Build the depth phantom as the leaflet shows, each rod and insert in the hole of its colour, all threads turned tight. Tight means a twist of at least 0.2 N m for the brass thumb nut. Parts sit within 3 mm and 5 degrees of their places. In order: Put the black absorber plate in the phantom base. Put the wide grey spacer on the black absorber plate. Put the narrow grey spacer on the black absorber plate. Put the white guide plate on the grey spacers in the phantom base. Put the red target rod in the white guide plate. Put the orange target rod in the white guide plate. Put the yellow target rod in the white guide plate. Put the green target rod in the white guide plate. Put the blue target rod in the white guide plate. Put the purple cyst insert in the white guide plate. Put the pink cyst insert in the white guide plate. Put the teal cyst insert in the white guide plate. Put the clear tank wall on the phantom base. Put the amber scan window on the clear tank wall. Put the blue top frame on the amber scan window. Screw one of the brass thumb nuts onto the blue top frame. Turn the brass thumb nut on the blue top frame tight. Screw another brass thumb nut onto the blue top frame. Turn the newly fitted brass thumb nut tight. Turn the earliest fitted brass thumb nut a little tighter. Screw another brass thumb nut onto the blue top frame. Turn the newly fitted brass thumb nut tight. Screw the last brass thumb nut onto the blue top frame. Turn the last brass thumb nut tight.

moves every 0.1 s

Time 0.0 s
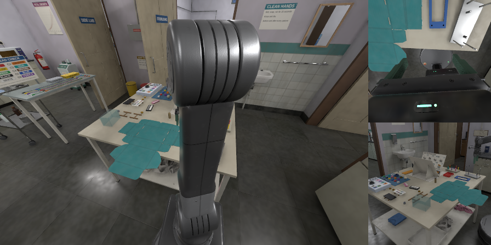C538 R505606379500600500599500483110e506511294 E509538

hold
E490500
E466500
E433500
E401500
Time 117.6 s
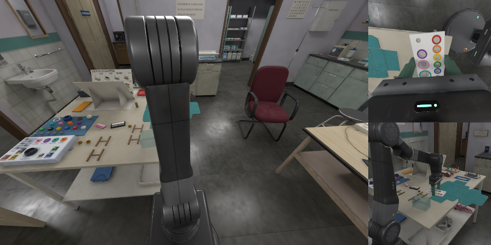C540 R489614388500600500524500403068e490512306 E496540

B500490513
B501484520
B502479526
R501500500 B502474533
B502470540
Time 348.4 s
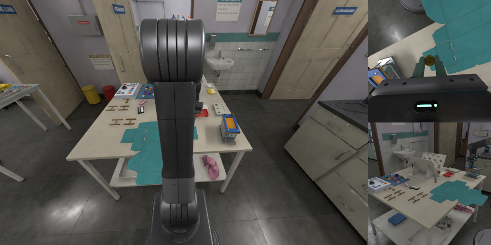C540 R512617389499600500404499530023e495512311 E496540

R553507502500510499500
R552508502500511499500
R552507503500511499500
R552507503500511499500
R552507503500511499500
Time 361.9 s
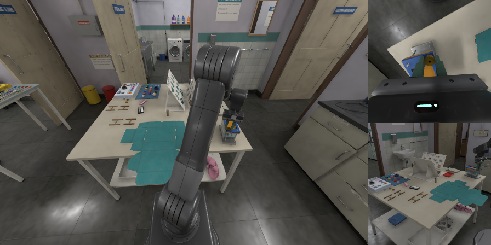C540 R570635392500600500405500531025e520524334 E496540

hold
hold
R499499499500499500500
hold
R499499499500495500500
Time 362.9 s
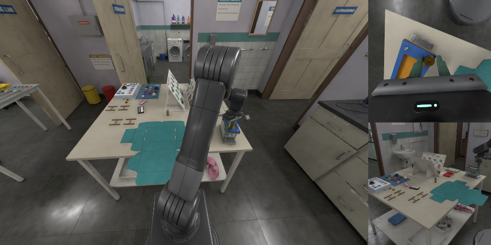C540 R570635392500600500417500444034e520525334 E496540

R500499499501440500500
R499499499500440500500
R499499499500440500500
R499500499500440500500
R499500499500440500500
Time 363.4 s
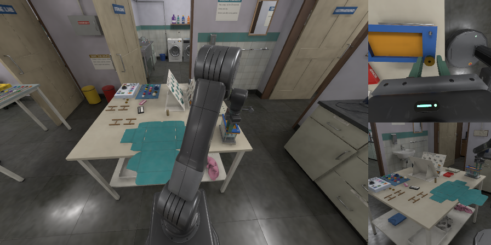C540 R570636392499600500513500401034e520525334 E496540

R499499499500440499500
R499499499501440500500
R499499499500440500500
R499499499500440500500
R499499499500440500500
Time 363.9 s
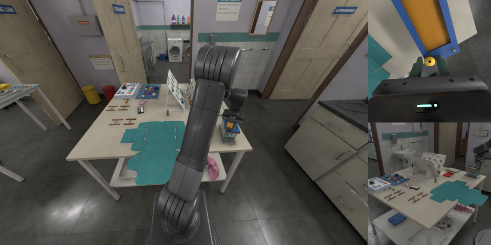C540 R570636392499600500595501468034e520525334 E496540

R499499499500441500500
R499499499500441499500
R499499499501440499500
R499499499501440500500
R500499499500440500500
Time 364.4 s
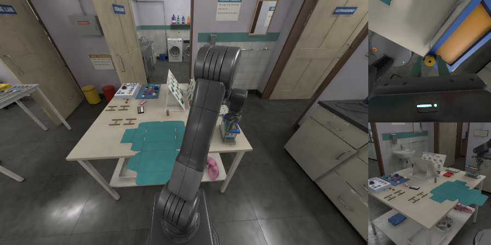C540 R570635392500600500571500570034e520524334 E496540

R500499499500440500500
R499499499500440500500
R499499499500440499500
R499499499500440499500
R499499499500440500500
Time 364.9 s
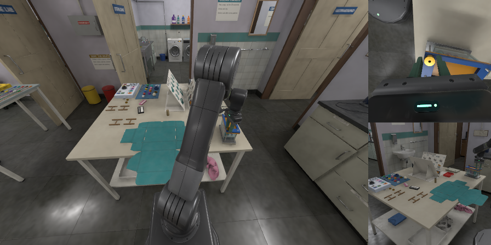C540 R570635392500600500469500595034e520524334 E496540

R499499499500444500500
R499500499501465500500
R499499499501487500500
R499499499
hold
R499499499500501500467
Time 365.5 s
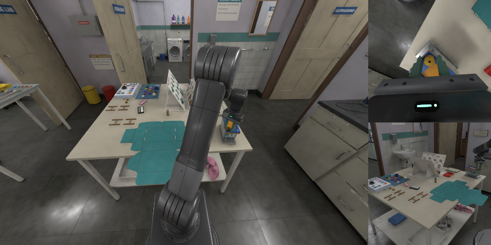C540 R570636392500600500432500573034e520524334 E496540

hold
R499499499500500500500
hold
hold
hold
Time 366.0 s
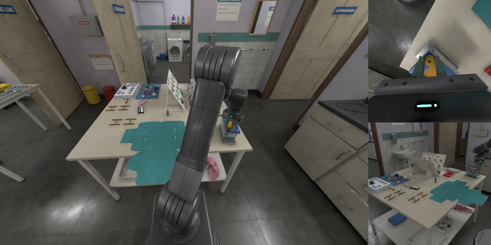C540 R570635392500600500432500574025e520524334 E496540

R499499499500504500500
R499499499500525500500
R499500499500547500500
R499500499500557500500
R499500499500559500500
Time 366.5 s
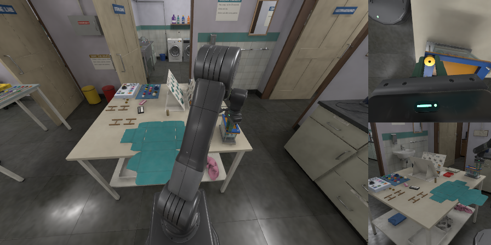C540 R570635392500600500494500600025e520524334 E496540

R499500499500560500500
R499500499500560500500
R499500499500560500500
R499500499500560501500
R499500499500560501500
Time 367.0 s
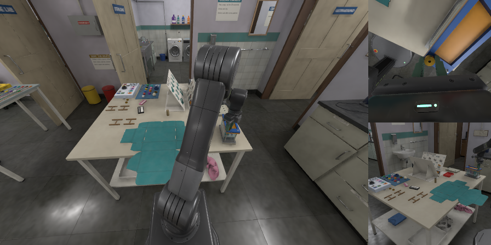C540 R570636392500600500586500550025e520524334 E496540

R499500499500560500500
R499500499500560500500
R499500499500560500500
R499500499500560500500
R499500499500560501500
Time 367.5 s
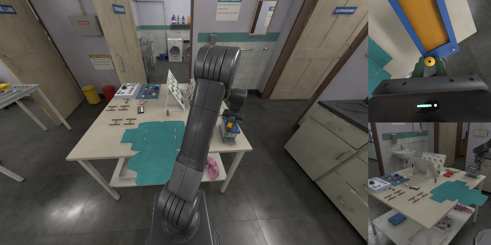C540 R570636392500600500584500445025e520524334 E496540

R499500499500560501500
R499500499500560500500
R499500499500560500500
R499500499500560500500
R499500499500560500500
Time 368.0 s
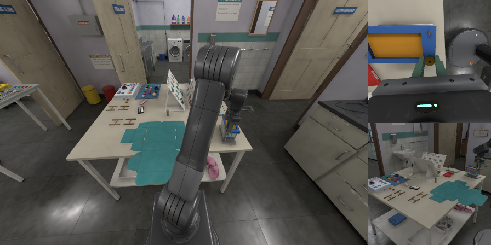C540 R570636392500600500488500401025e520525334 E496540

R499499499500560500500
R499500499500560500500
R499500499500560500500
R499500499500560500500
R499500499500560500500
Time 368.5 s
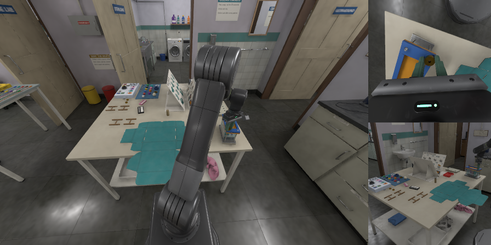C540 R570636392500600500410500456025e520525334 E496540

R499500499500560500500
R499499499500556500500
R499499499500536500500
hold
R499499499500502500500
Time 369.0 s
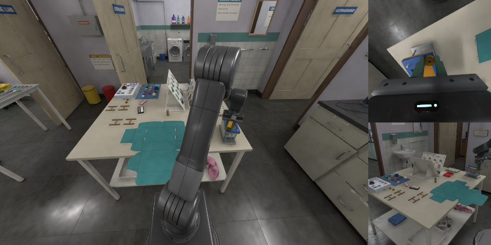C540 R570636392500600500405500530025e520525334 E496540

hold
R499499499500500500510
R499499499500500500508
hold
hold
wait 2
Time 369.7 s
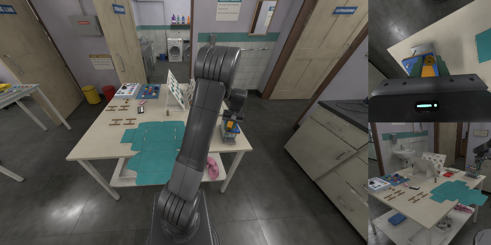C540 R570636392500600500405500530033e520525334 E496540

R499500499500496500500
R499500499500475500500
R499499499500453500500
R499499499500443500500
R499499499501441500500
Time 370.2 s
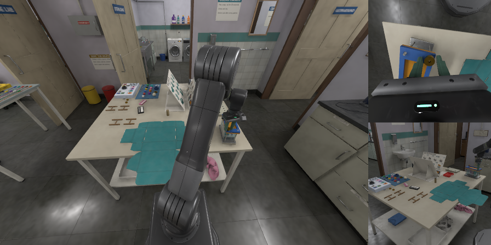C540 R570636392500600500407500464033e520525334 E496540

R499499499501440500500
R499499499500440500500
R499499499500440500500
R499499499500440500500
R500499499500440500500
